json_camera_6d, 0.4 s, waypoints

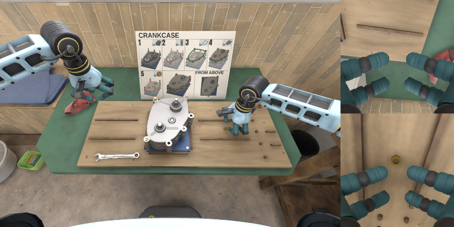R 255 54 658, 0 57 82, -17 -81 57, 20, tips 19 -18 109, 19 18 109, -19 17 109, -19 -18 109. L -254 -59 555, -1 50 86, -99 10 -7, 18, tips 19 17 109, 19 -17 109, -19 -17 109, -19 17 109. Base. Head 0 55. Camera 605, 0 -57 -82
{"right": {"position": [0.255, 0.054, 0.658], "rotation": [-0.986, 0.134, -0.097, -0.165, -0.808, 0.566], "gripper": 0.020, "thumb": [0.019, -0.018, 0.109], "index": [0.019, 0.018, 0.109], "middle": [-0.019, 0.017, 0.109], "ring": [-0.019, -0.018, 0.109]}, "left": {"position": [-0.254, -0.059, 0.555], "rotation": [0.120, 0.859, -0.499, -0.993, 0.098, -0.070], "gripper": 0.018, "thumb": [0.019, 0.017, 0.109], "index": [0.019, -0.017, 0.109], "middle": [-0.019, -0.017, 0.109], "ring": [-0.019, 0.017, 0.109]}, "base": [0.000, 0.000, 0.000], "head": [0.000, 0.961]}

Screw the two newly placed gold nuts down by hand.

{"right": {"position": [0.253, 0.065, 0.672], "rotation": [-0.989, 0.124, -0.077, -0.146, -0.814, 0.563], "gripper": 0.020, "thumb": [0.019, -0.018, 0.109], "index": [0.019, 0.018, 0.109], "middle": [-0.019, 0.017, 0.109], "ring": [-0.019, -0.017, 0.109]}, "left": {"position": [-0.181, -0.075, 0.578], "rotation": [0.120, 0.858, -0.499, -0.993, 0.098, -0.069], "gripper": 0.018, "thumb": [0.019, 0.017, 0.109], "index": [0.019, -0.017, 0.109], "middle": [-0.019, -0.017, 0.109], "ring": [-0.019, 0.017, 0.109]}, "base": [0.000, 0.000, 0.000], "head": [0.002, 0.961]}
